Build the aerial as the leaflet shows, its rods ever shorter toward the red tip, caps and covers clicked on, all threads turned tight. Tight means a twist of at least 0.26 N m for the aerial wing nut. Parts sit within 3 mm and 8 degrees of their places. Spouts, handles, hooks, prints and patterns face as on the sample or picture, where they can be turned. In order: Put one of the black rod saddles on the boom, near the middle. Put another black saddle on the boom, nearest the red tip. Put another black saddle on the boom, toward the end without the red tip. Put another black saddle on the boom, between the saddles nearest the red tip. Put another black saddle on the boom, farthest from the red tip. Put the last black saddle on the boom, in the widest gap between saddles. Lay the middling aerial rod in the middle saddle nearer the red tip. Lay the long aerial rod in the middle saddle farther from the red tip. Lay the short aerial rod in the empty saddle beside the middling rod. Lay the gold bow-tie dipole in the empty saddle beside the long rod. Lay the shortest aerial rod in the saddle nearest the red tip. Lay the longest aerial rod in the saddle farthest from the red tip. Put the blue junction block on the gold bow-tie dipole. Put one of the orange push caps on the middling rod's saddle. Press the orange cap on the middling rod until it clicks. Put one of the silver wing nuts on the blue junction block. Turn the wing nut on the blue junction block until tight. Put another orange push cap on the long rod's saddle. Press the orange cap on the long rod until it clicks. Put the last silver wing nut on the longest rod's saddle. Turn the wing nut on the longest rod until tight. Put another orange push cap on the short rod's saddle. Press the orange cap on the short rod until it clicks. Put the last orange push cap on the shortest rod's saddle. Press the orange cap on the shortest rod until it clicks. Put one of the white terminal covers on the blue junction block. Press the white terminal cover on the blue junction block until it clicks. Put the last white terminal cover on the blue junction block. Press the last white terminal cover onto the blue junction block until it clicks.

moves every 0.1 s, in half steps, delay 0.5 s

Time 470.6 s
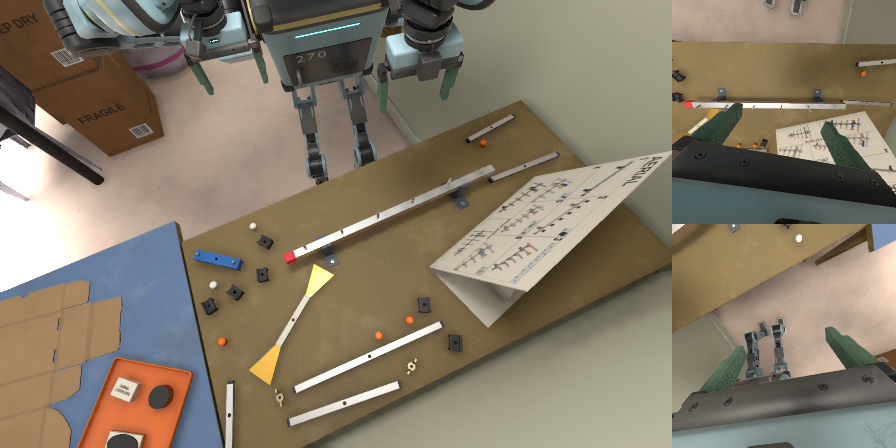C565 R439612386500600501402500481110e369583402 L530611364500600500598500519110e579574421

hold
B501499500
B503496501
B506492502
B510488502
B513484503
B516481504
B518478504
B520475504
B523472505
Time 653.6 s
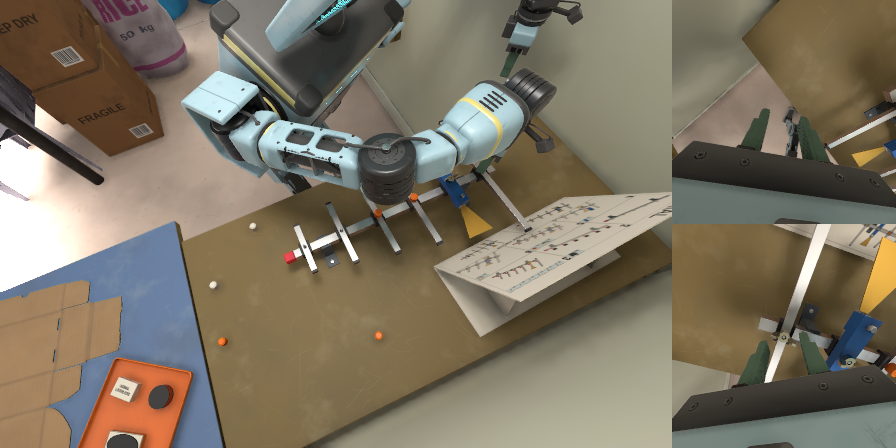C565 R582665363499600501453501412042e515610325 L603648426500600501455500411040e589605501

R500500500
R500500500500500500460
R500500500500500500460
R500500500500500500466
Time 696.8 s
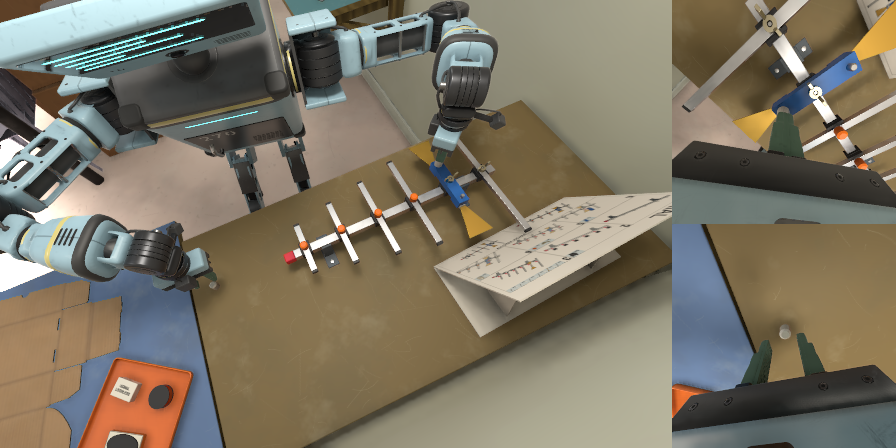C565 R403680297500600501592499540036e329612309 L554660365500600501455501411000e561625439

R500520500
R500538500
R500546500
R500542500e505514497
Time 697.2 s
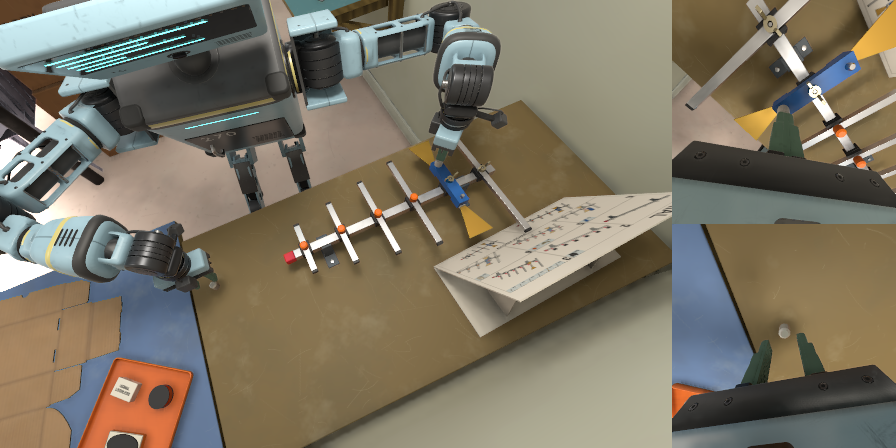C565 R403680297500600501592500540036e329612309 L554659365500600501455501411000e562625439

R499534502
R500524500
R500514500
hold
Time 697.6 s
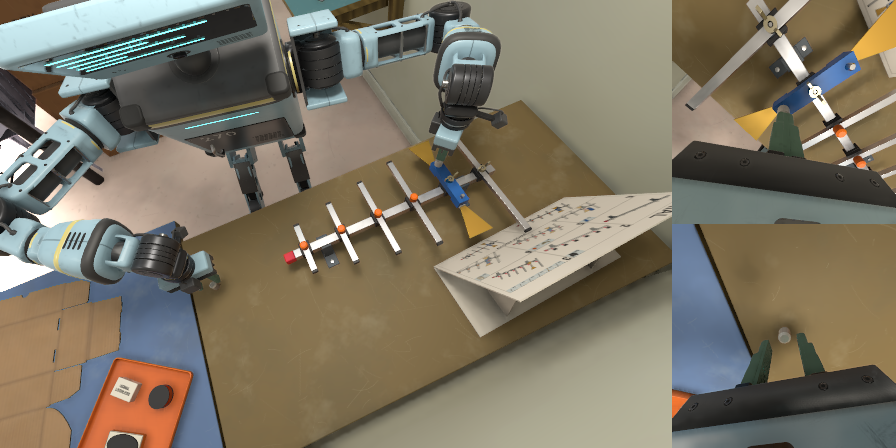C565 R403686296500600501592500540036e329616308 L554659365499600501455501411000e562625439

hold
hold
R500500500500500500464
hold
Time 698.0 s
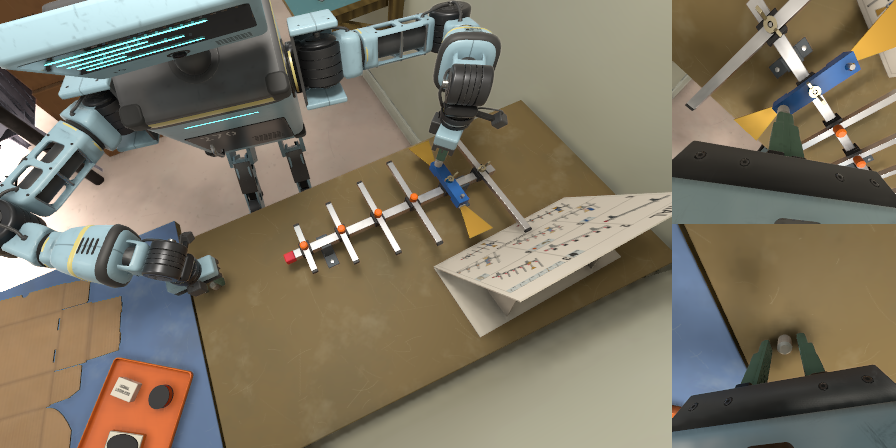C565 R403692297500600501592500540036e330618308 L554659365499600501455501411000e562625439

hold
hold
hold
hold
hold
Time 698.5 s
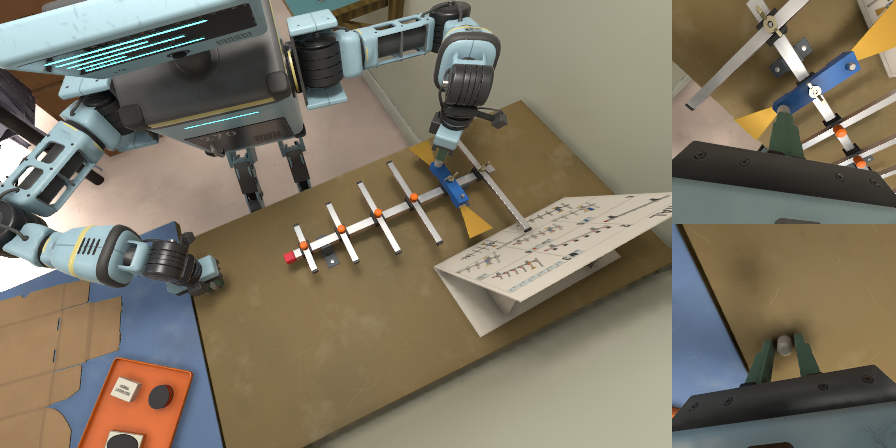C565 R403692297500600501592500540018e330618308 L554659365499600501455501411000e562625439

hold
R500476500 L500476500
R502450499 L497452497500502500500
R516430494500502500500 L482444478500510500500
R530422490500504500500 L466450454500520500500
R542420483e538458491 L452462438500528500500
R552420480502504501500e548456491 L444474429500530500500
R558424480e557458492 L441484426500528500500
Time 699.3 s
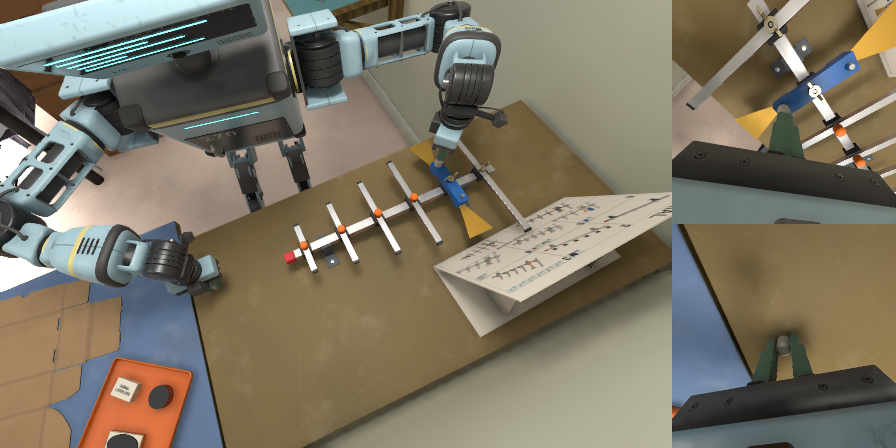C565 R403688296500600501592499540018e329615308 L554655365499600501455500411000e562624437

R561428478500502500500e561464493 L439490424500528500500
R560436480498502499500 L439496424500528500500
R556446481498504499500 L439500425500528500500e490466414
R542474483 L445508432499526502500e487470425
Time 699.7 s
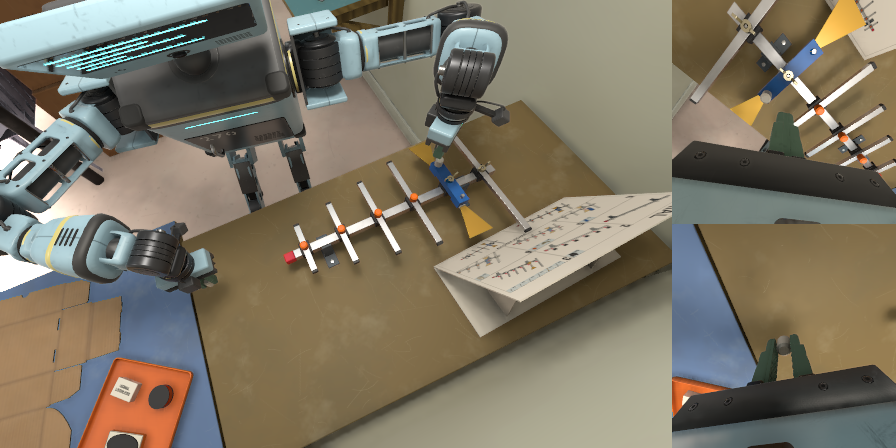C565 R410671294500600501592500538018e337607307 L546645355500600501441500419000e566617422

R531494488 L451510440498522501500e486480435
R516502494 L465520456498518499500
L480524475500512500500
L493516489500506500500
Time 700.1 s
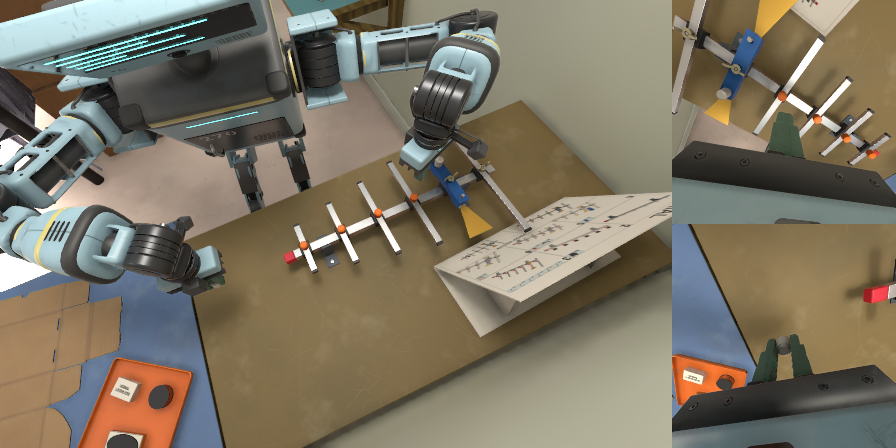C565 R423656289500600501593500536018e350600305 L532644338500600502425501434000e565610401

L499506498
hold
hold
B500500501
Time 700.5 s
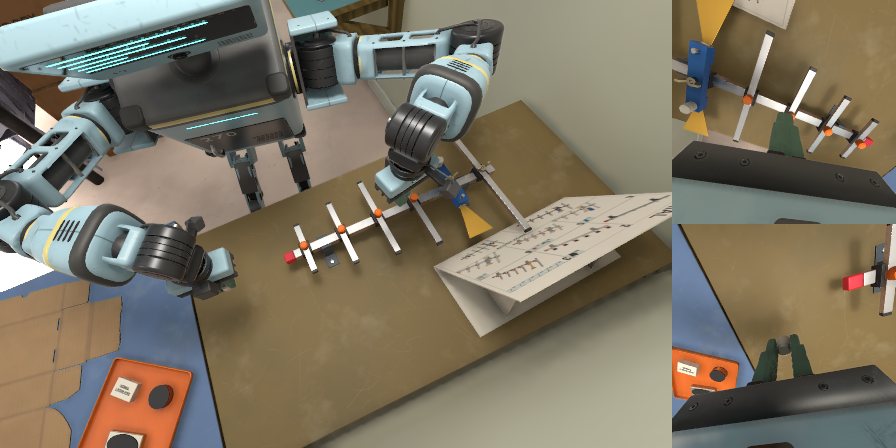C565 R429655287500600501594500535018e355600305 L523648326500600502415501447000e563607390

B500503507
B501508518
B501514532
B501519545
B501524555
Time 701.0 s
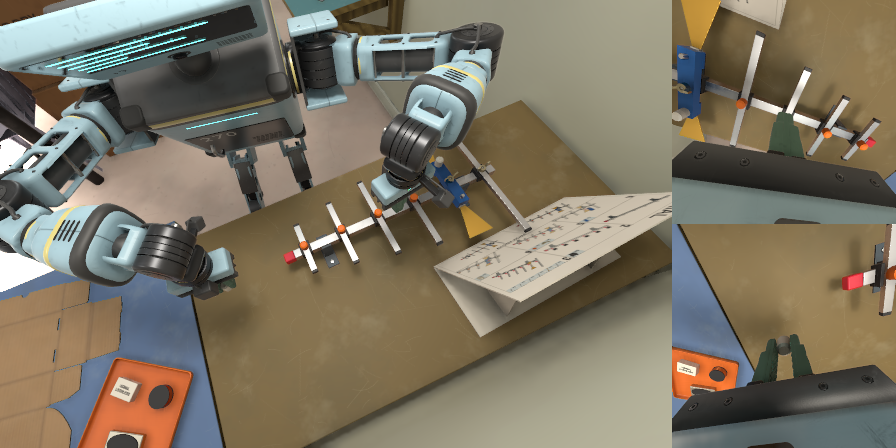C565 R429655287500600501594500535018e355600305 L523648326500600501415501448000e563607390

B502528563
B502530570
B501531573
B501532575
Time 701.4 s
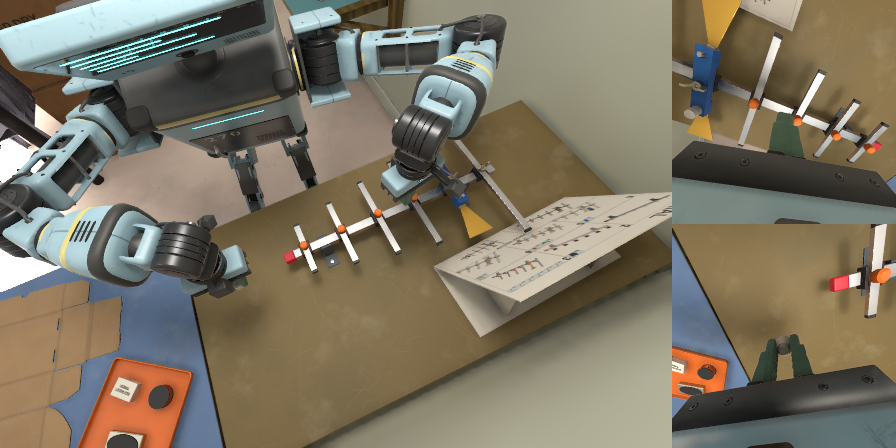C565 R442655288500600501591499542018e370600301 L533648334500600501419501442000e570607404

B501531573
B501530570
B501527563
B501524555
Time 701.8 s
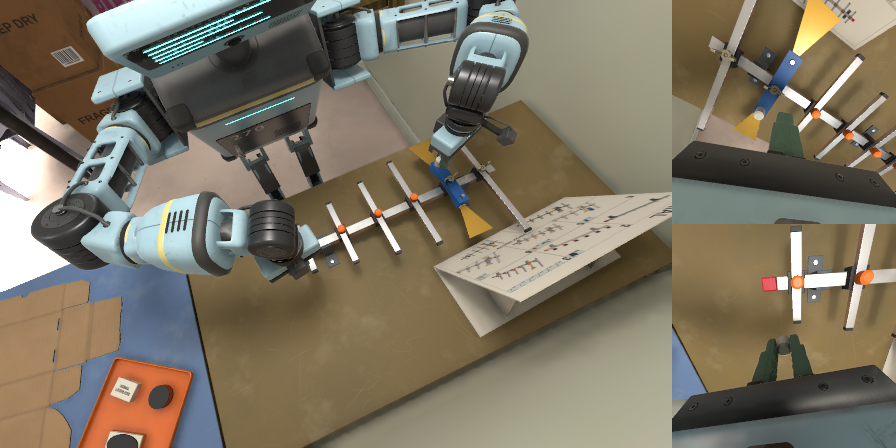C565 R479655298499600501581500559018e408600296 L559648361500600501432501427000e582607438

B501519545
B501514534
B501508520
B500503507
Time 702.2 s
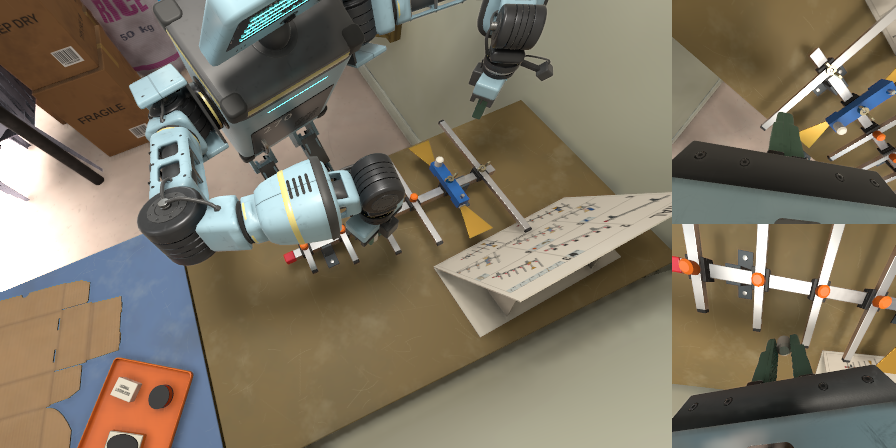C565 R517655318499600501566500575018e447600299 L581648396500600501449501414000e586607475

hold
hold
hold
hold
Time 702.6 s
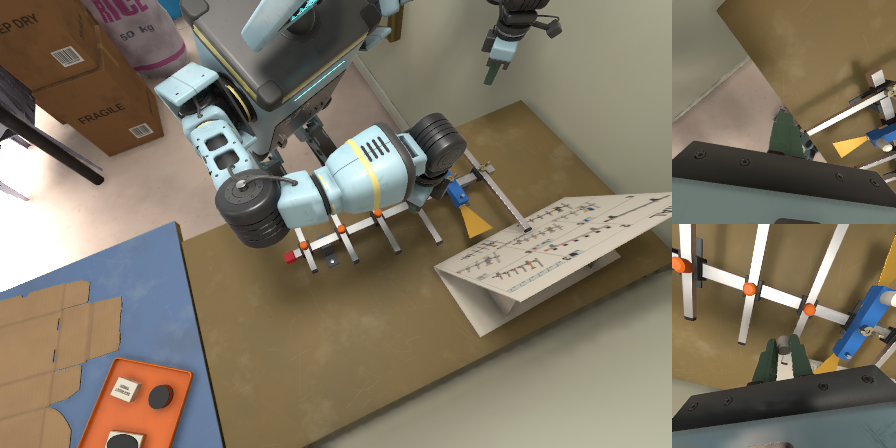C565 R537655333499600500556500583018e466600304 L590648419499600501461500408000e585607494

R519484505
R540470512500502500500
R569478520500504500500
R591498528500504500500
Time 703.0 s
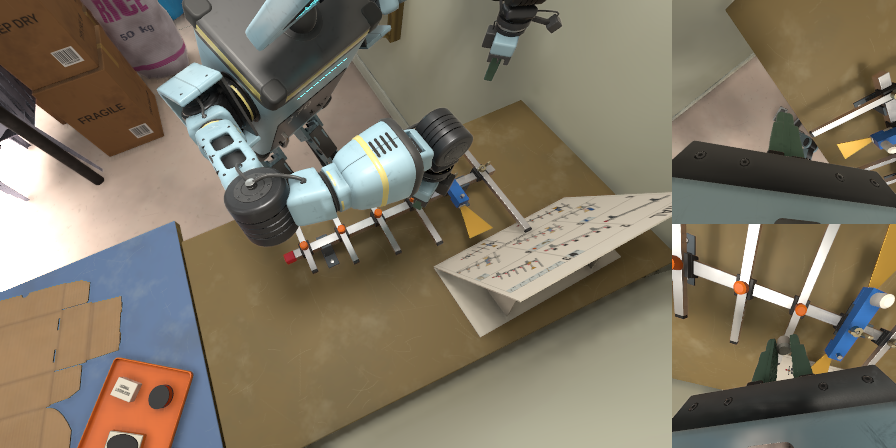C565 R536655332499600501556500583018e465600304 L590648419500600501461501408000e585607494

R593516529500504500500
R585528525499504498500
R559538517
R533538510499502498500
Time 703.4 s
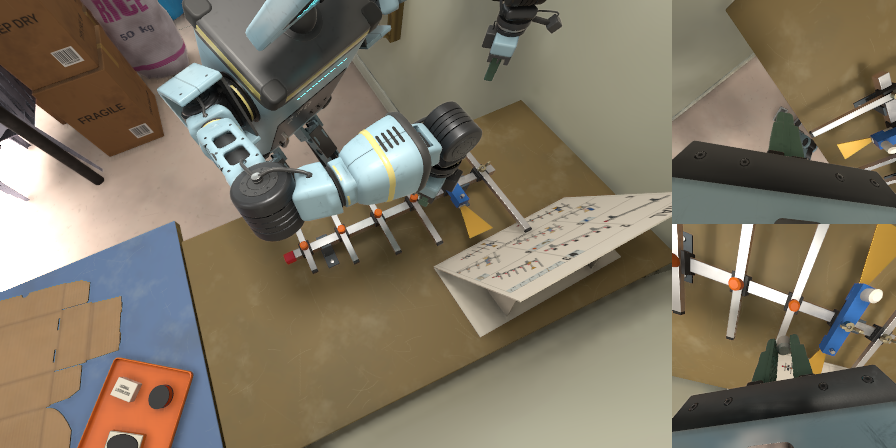C565 R542651334499600501557500582018e473599310 L590648419500600501461501408000e585607494

R514526502
hold
hold
hold
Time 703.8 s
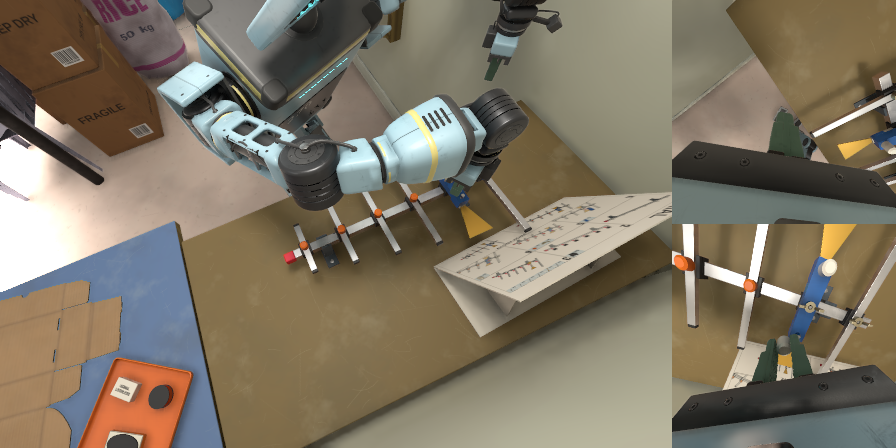C565 R562656340499600501559500581018e488603324 L590648419499600501461501408000e585607494

hold
hold
hold
hold
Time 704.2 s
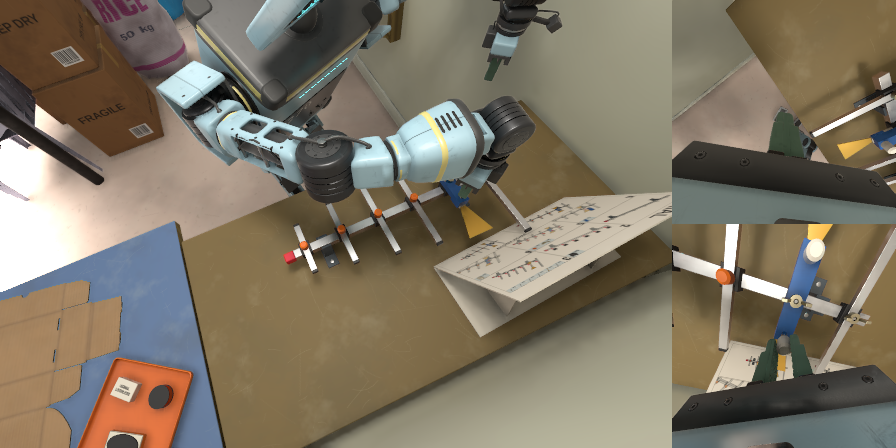C565 R564659341499600501559500580018e489605325 L590648419499600501461501408000e585607494

R500508500
R497516500
R497516500
R500512500
R501512502
R500512500
R500512500
R500512500
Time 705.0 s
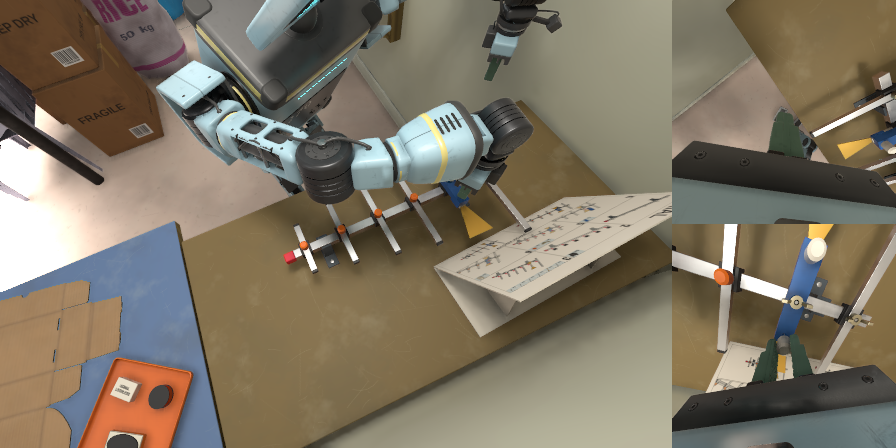C565 R564661341499600501560500580018e489606325 L590648419499600501461501408000e585607494

hold
hold
R500504500500500500510
R500504500500500500507
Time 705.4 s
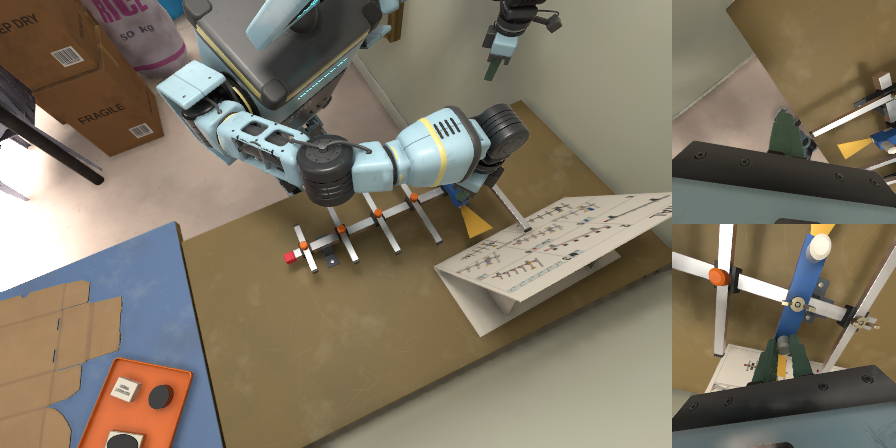C565 R564664341499600501560500580018e489608324 L590648419499600501461501408000e585607494

hold
hold
R500496500
R502476499
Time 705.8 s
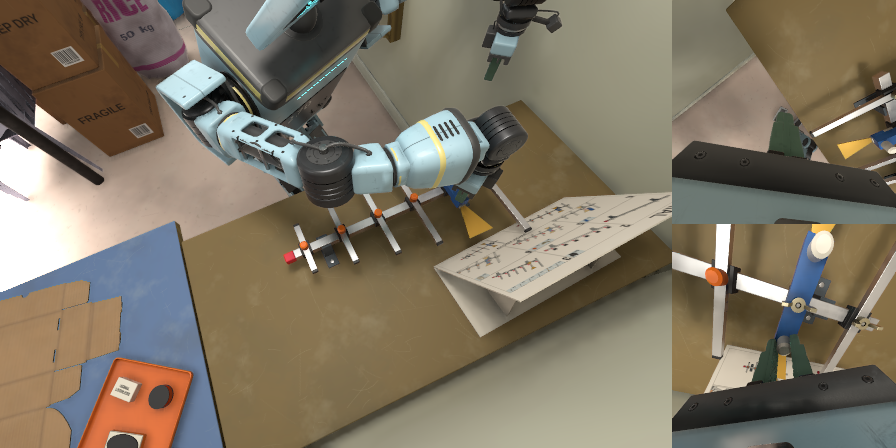C565 R564664341499600501560500580019e489608324 L590648419499600501461501408000e585607494

R502458499
R500468500
R500488500
hold
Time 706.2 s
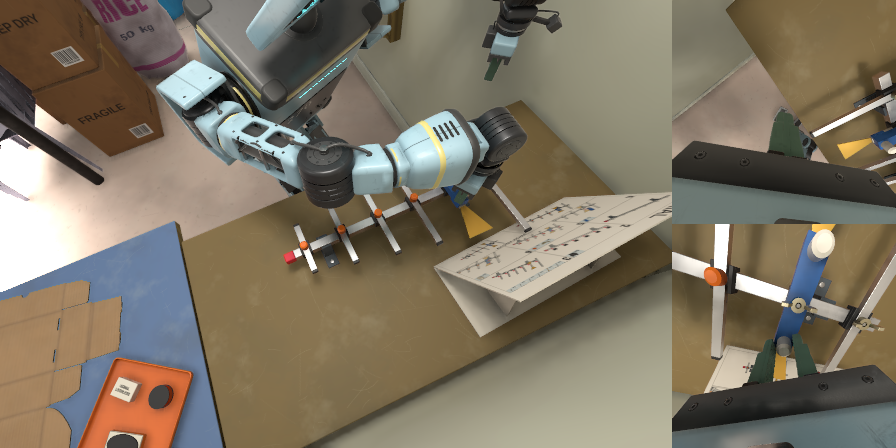C565 R564665341499600501560500580025e489608324 L590648419499600501461501408000e585607494

R500500500500500500475
hold
hold
hold
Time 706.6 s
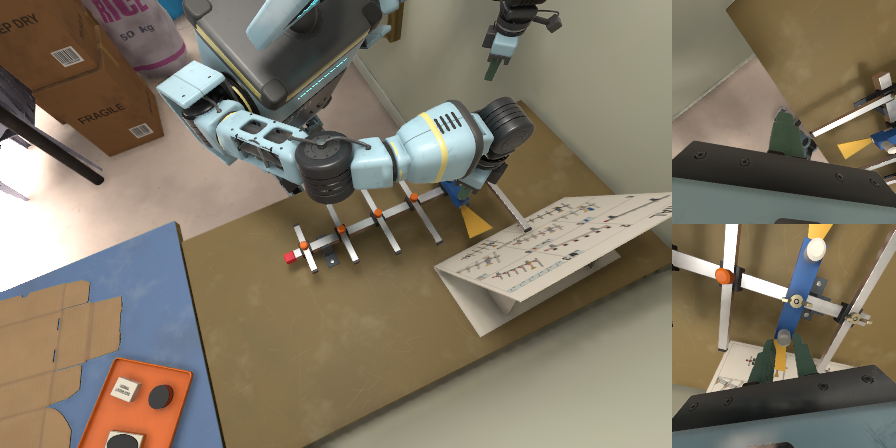C565 R564659341499600501560500580025e489605325 L590648419499600501461501408000e585607494

hold
R500504500
R500510500
R500512500
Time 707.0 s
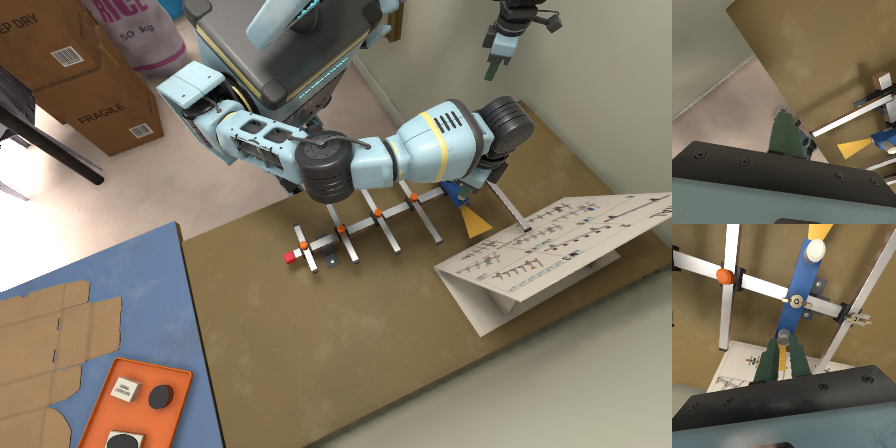C565 R564659341499600501559500580001e489605325 L590648419499600501461501408000e585607494

R500510500
hold
hold
R500516500
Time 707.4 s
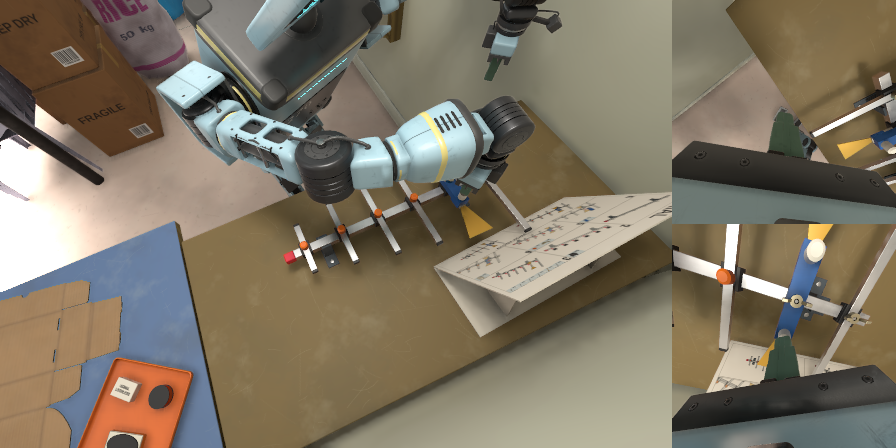C565 R564660341499600501560500580000e489606325 L590648419499600501461501408000e585607494

R500524500
R500532500
R500540500
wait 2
R500516500
